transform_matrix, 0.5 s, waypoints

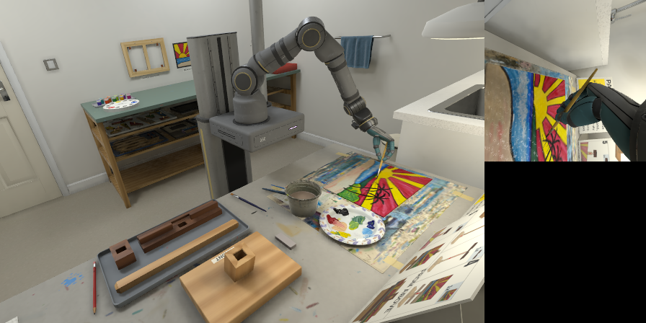R 459 277 68, 26 -39 -88, 83 56 0, 0, tips 13 35 105, 17 45 105, 3 46 106. Base. Camera 895 -626 551, -74 50 -45, 59 80 -10
matrix: -0.490 0.832 0.261 0.459 0.733 0.555 -0.393 0.277 -0.472 -0.002 -0.882 0.068; gripper: 0.000; thumb: 0.013 0.035 0.105; index: 0.017 0.045 0.105; middle: 0.003 0.046 0.106
base: 0.000 0.000 0.000

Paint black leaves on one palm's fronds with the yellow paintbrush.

matrix: -0.371 0.909 0.190 0.489 0.802 0.417 -0.427 0.167 -0.468 -0.006 -0.884 0.078; thumb: 0.012 0.040 0.103; index: 0.017 0.042 0.104; middle: 0.004 0.042 0.103
base: 0.000 0.000 -0.001
